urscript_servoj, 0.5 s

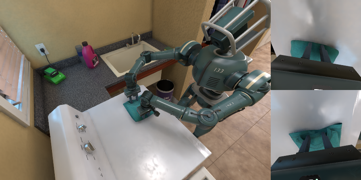R joints 77 43 -75 85 -95 90 131, 524 -218 955, 1 13 -99, -100 0 0, 38. L joints 81 0 -79 61 -101 91 150, 523 -59 955, 0 -8 -100, 100 0 0, 28. Torso joints 414. Base. Camera 761 340 1686, -29 -64 -71, -87 48 -8
servoj([1.3365, 0.7474, -1.3087, 1.4884, -1.6520, 1.5664, 2.2881]) # right
rq_move(166) # right
servoj([1.4069, -0.0081, -1.3853, 1.0573, -1.7610, 1.5816, 2.6148]) # left
rq_move(191) # left
set_torso([0.414])
set_base([0.000, 0.000, 0.0000])

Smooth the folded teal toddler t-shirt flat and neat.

servoj([1.3496, 0.7481, -1.3026, 1.4889, -1.6413, 1.5855, 2.2889]) # right
servoj([1.4205, -0.0090, -1.3813, 1.0579, -1.7525, 1.5994, 2.6178]) # left
set_base([0.000, 0.000, -0.0001])
